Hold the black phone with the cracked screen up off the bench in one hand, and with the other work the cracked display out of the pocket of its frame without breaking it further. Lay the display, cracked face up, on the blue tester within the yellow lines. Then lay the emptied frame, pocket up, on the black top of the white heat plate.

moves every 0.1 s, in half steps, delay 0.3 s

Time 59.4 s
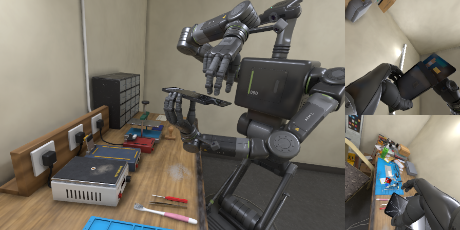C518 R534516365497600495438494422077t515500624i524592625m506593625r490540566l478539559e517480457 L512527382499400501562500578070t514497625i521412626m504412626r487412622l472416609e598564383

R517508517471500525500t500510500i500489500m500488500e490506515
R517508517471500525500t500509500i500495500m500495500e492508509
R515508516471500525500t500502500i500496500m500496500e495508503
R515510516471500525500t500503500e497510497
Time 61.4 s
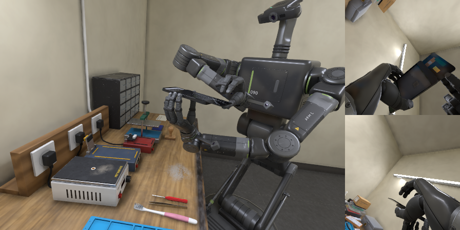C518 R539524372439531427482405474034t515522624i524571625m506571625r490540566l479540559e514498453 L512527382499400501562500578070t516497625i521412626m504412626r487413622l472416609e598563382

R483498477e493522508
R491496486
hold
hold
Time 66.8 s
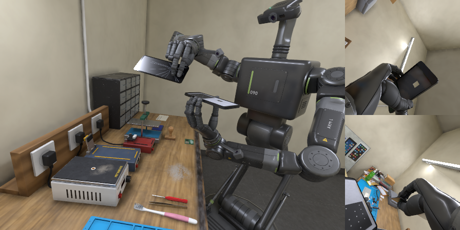C518 R502510381472581449480443420000t515539624i524551625m507552624r490542556l478541551e507477503 L530529380497400504580500560070t515497625i521412626m504412625r487413622l472416609e618568364

R455544524523488491500
R459554523521490491500
R463564521519490493500
R463572521517490493500
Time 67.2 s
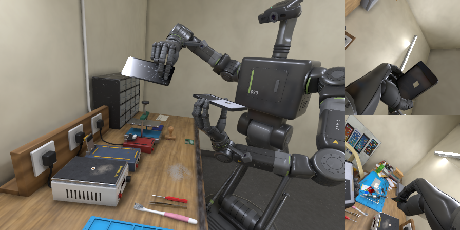C518 R492513387483591462483460410000t515539624i524551625m507552624r490542556l478541551e510470504 L535529379497400504584500554070t515497625i521412626m504412625r487413622l472416609e623567361

R464580519515492495500e481550491
R464586519514494496500t502518493m499496498r500501499e484548488
R467588519514494496500e485548484
R467588519512494495500e485554487
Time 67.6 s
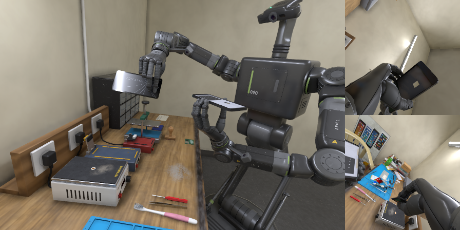C518 R484526392490596474487473405000t515539624i524551625m507552624r490542556l478541551e505480504 L535529380497400504584500554070t515497625i521412626m504412625r487413622l472416609e623567362

R466584518512494495500e487550481
R466586518514494496500e490550478
R466590518514492496500e491554474
R466586518512492495500e494552473
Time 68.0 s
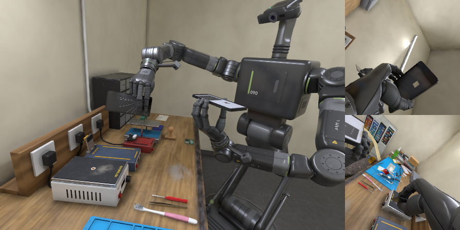C518 R476544396495598483491482402000t515539624i524551625m506553625r490543556l478542551e502490501 L535529380497400504584500555070t515497625i521412626m504412625r487413622l472416609e623567361

R466586518512494495500 L504496498
R466588518514494496500
R467580516513494498500
R480552511
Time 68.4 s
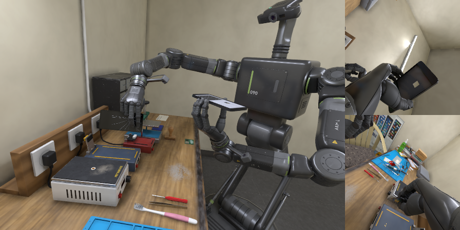C518 R469562400499600491495491401000t515539624i524551625m506553625r490543556l478542551e501500497 L535529379497400504584500555070t515497625i521412626m504412625r487413622l472416609e623567361

hold
R503496500500500500500
hold
hold
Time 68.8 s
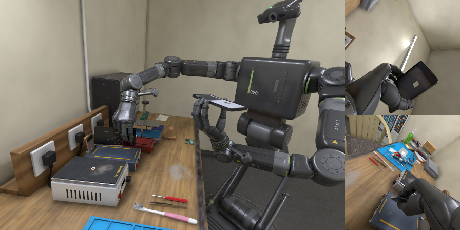C518 R463578404502600499499499400000t515539624i524551625m506553625r490543556l478542551e500510491 L535529379497400504584500554070t515497625i521412626m504412625r487413622l472416609e623567361

hold
hold
R502510491500504503500
R503522481500506506500
R504530477502508507500
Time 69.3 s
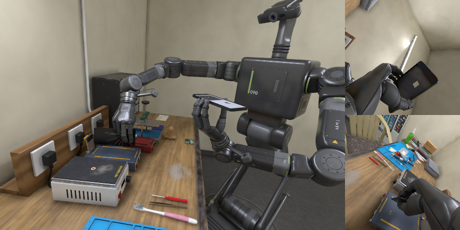C518 R463578404503600499499499400000t515539624i524551625m506553625r490543556l478542551e500510491 L535529379497400504584500555070t515497625i521412626m504412625r487413622l472416609e623567361

R503528476502508507500
R503522481500506506500
R504518490500504503500
R502514494e502504489
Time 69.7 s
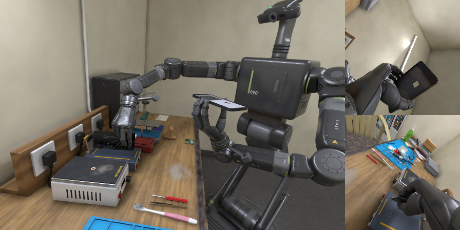C518 R463582401500600500495500400000t515539624i524551625m506553625r490543556l478542551e501512488 L535529380497400504584500555070t515497625i521412626m504412625r487413622l472416609e623567361

R503514497
R501512498
R503508500
R503504500 Lm500511499r501505500
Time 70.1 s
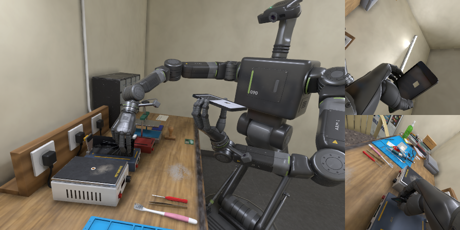C518 R463587398498600501492500400000t515539624i524551625m506553625r490543556l478542551e501513485 L535529380497400504584500554070t515497625i521412626m504412625r487413622l472416609e623567361

hold
hold
R504500501t501509497i498495498m500498499
R503500503t501500500i500499500m500499500
